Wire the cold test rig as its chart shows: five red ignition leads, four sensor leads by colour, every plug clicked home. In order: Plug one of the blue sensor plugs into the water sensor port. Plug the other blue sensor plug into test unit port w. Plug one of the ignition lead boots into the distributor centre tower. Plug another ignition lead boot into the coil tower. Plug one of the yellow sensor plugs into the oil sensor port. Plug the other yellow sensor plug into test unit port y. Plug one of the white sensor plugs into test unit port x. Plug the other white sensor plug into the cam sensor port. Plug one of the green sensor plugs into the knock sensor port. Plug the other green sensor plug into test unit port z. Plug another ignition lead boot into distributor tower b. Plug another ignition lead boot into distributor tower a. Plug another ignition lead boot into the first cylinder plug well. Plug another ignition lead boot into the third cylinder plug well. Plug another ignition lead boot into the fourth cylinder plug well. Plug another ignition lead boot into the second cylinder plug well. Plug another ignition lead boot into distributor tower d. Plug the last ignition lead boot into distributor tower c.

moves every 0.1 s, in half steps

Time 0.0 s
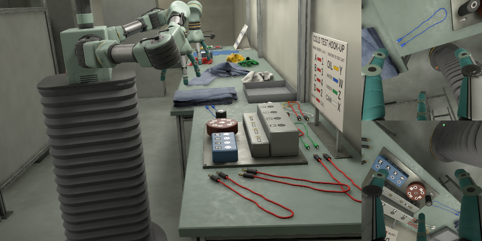C517 R496567614500600500485500599142t500418647i571541647m429541647e481533551 L515568725500600500515500401142t500582647i571459647m429459647e463516773

R497498500 L497498500
hold
L496498499
L495500496497500500500
L491502492493498502500
L489504488490498502500e499510504
L487506484486498504500e498510506
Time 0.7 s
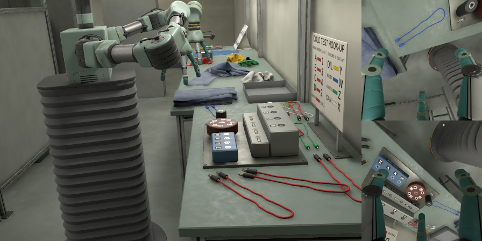C517 R496567614500600500485500599142t500418647i571541647m429541647e481533551 L514568724499600497516498401142t500582647i571459647m429459647e463517773

L486506480483496504500e498508506
L482508474479496506500e495510509
L479508469476494506500e494512510
L474508465472492508500e491514513
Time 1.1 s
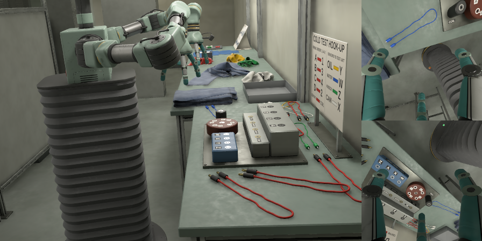C517 R496567614500600500485500599142t500418647i571541647m429541647e481533551 L512569720497599489518490402142t500582647i571459647m429459647e462518775

L473506461469490508500e489516517
L471504457465488510500e487518518
L469500453463486513500e491524516
L467496449459484515500e490526518
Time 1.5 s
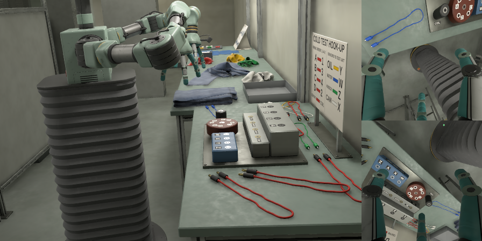C517 R496567614500600500485500599142t500418647i571541647m429541647e481533551 L508571713493596472523474406142t500582647i571459647m429459647e460521778

L467488446456480518500e485524521
L467482443453476521500e486526520
L468474442451472524500e482526521
L468464442448470527500e481528523
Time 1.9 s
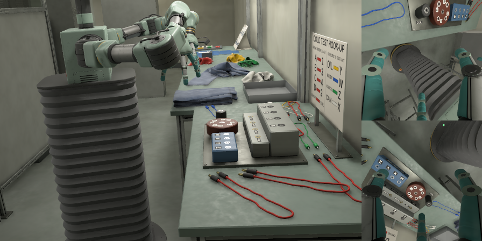C517 R496567614500600500485500599142t500418647i571541647m429541647e481533551 L503569704489585449537456418142t500582647i571459647m429459647e457525782

L473458443444466532500e476526525
L477448447443462536500e476528525
L485442453442458540500e472528526
L491434461443456546500e472532526
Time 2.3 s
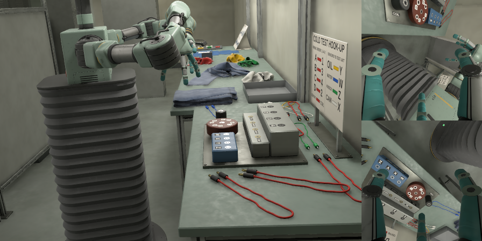C517 R496567614500600500485500599142t500418647i571541647m429541647e481533551 L499561693489561421563443447142t500582647i571459647m429459647e453529786

L499428470442454550500e468530528
L508424478441452555500e471534525
Re502502501 L519424490441448557500e467530527
Re502504501 L530426502441448560500e467526524
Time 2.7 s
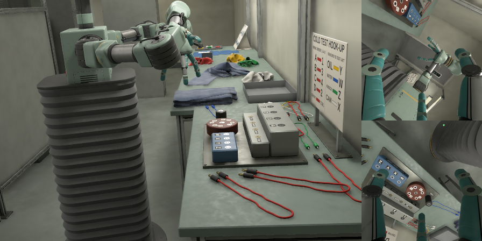C517 R496567614500600500485500599142t500418647i571541647m429541647e481533551 L500548688499530405587454484142t500582647i571459647m429459647e448533790

Re502504501 L541426514444448557500e468518523
Re502502504 L552430523447448550500e470510519
L562432529455448538500e474502515
L570434535465448526500e480488512
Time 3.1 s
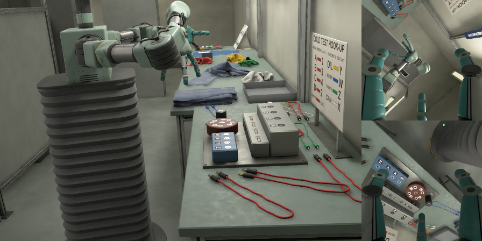C517 R496567614500600500485500599142t500418647i571541647m429541647e481534551 L509536691522504403596482521142t500582647i571459647m429459647e442534794

L573440541474446515500e486480507
L573448546485446508500e488470505
L569460551494444508500e489468504
L567476557502444510500e489466504
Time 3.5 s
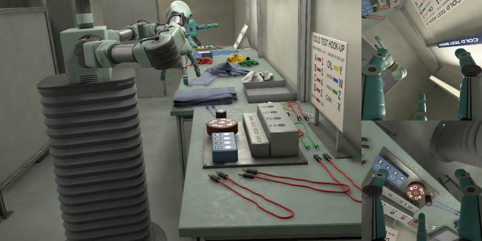C517 R496567614500600500485500599142t500418647i571541647m429541647e481534551 L522527698550496413586492550142t500582647i571459647m429459647e439530795

L560494562508446515500e485464506
L551508567513448519500e487464502
L538524569519452524500e485462503
L526536569524456528500e486466501
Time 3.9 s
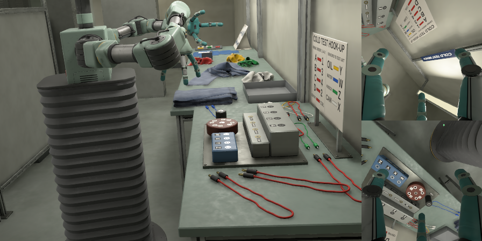C517 R496567614500600500485500599142t500418647i571541647m429541647e481534551 L531528708570504429571496570142t500582647i571459647m429459647e436524796

L511546567528460532500e482462503
L497556566533466536500e482464503
L484562565536470538500e483464501
L471566562540478539500e487470500
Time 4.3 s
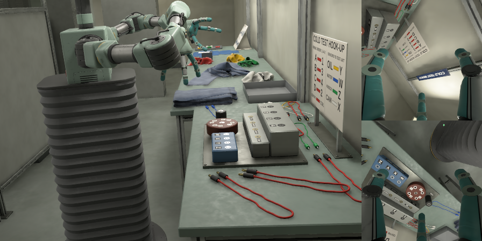C517 R496567614500600500485500599142t500418647i571541647m429541647e481534551 L534537721582530451553494584142t500582647i571459647m429459647e433519797

L464568558544482540500e491472498
L458566556547490540500e495476496
L455558553551496538500e504480493
L453550549553504537500e506482492
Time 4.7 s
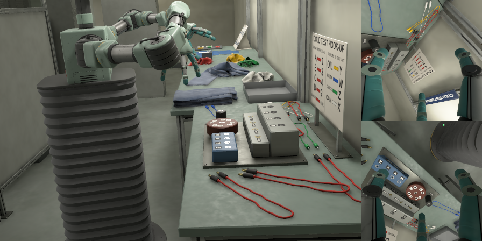C517 R496567614500600500485500599142t500418647i571541647m429541647e481534551 L528548730577554466549485586142t500582647i571459647m429459647e431515797

L453542544552508534500e511484491
L451534540550514534500e515486489
L451528537547516532500e513488490
L449522535544520532500e513488490
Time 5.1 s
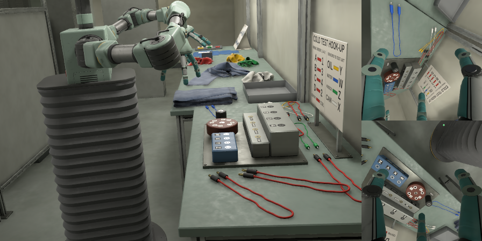C517 R496567614500600500485500599142t500418647i571541647m429541647e481534551 L520557738561577483558471576142t500582647i571459647m429459647e432513796

L449518533541522529500e513490490
L451512530538524530500e513488490
L452508525535524527500e513490490
L455504525531524526500e513492490
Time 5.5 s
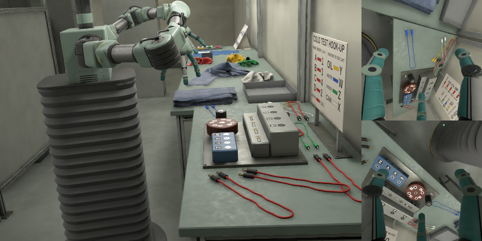C517 R496567614500600500485500599142t500418647i571541647m429541647e481534551 L511560744546589494572467561142t500582647i571459647m429459647e433511795

L458502522527524523500e511490491
L461498522526524522500e509492492
L465496517523522519500e509492492
L469496515519520518500e511496493
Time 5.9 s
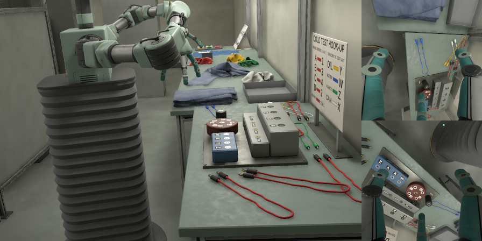C517 R496567614500600500485500599142t500418647i571541647m429541647e481534551 L506560747536593501582468547142t500582647i571459647m429459647e433510794

L471494512515518516500e511496493
L475494511512516513500
L481496507511514512500
L485496506509510508500
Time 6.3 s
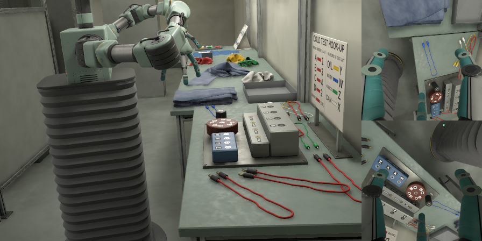C517 R496567614500600500485500599142t500418647i571541647m429541647e481533551 L501560749527596506590473535142t500582647i571459647m429459647e434509794

L489496504506508505500
hold
L496496502502502501500
hold
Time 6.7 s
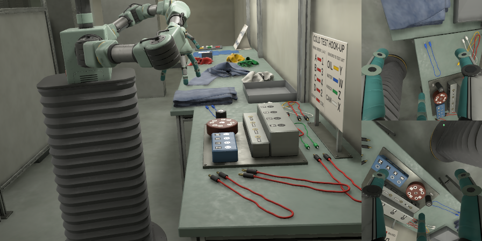C517 R496567614500600500485500599142t500418647i571541647m429541647e481534551 L500560750525597508591474531142t500582647i571459647m429459647e434509794

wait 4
L496496499
L494496498
hold
L496496499
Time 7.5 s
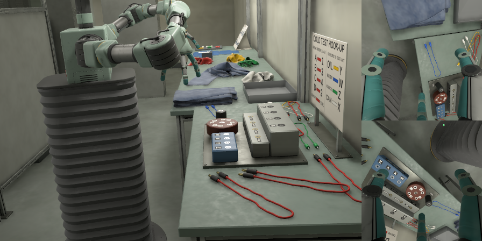C517 R496567614500600500485500599142t500418647i571541647m429541647e481534551 L499560750525597508591474531142t500582647i571459647m429459647e434508794

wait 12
R497498500
R496498502500498500500
R496500502503494500500
R496502505504492501500e497496497
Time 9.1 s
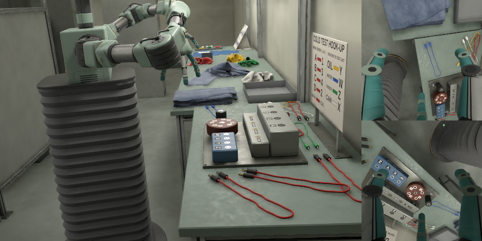C517 R496567615500600500484500599142t500418647i571541647m429541647e482534551 L499559750525597508591474531142t500582647i571459647m429459647e434508794

R495504506506488502500
R494504508506488502500
R491506511507484504500e497502495
R490506512510482503500e494500492
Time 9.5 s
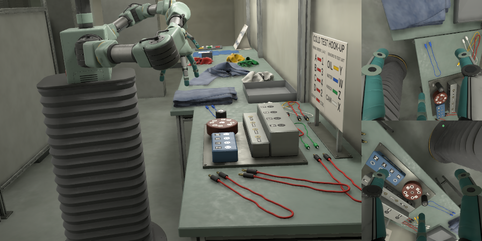C517 R495568616499600503478497598142t500418647i571541647m429541647e481534550 L499559750525597508591474531142t500582647i571459647m429459647e434508794

R489508517512480505500e492498488
R487508518515478504500e492500491
R485508521519478506500e491500492
R482508527520476507500e492502491
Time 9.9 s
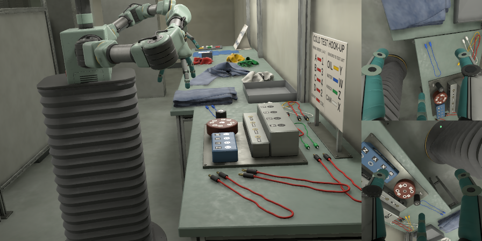C517 R493570619495599510466489593142t500418647i571541647m429541647e479533548 L499559750525597508591474531142t500582647i571459647m429459647e434508794

R480506530525476508500e489500488
R476506535528474508500e491502492
R473502538532476509500e486502486
R471500544535476508500e488506487
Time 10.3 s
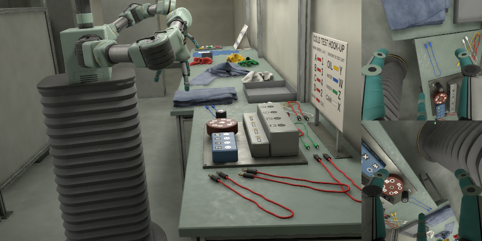C517 R490571625488597523455474585142t500418647i571541647m429541647e478533546 L499559750525597508591474531142t500582647i571459647m429459647e434508794

R470494548538478508500e488504487
R469490549542480509500e486504488
R469484552545484512500e483500483
R469478555548488512500e481500482
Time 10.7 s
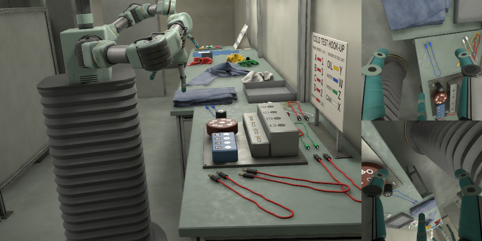C517 R485570633479589541447454572142t500418647i571541647m429541647e475534544 L499559750525597508591474531142t500582647i571459647m429459647e434508794

R472470558551492511500e483506483
R476462559553496511500e481508482
R484454560556502511500e482506484
R493446557558508512500e480502483
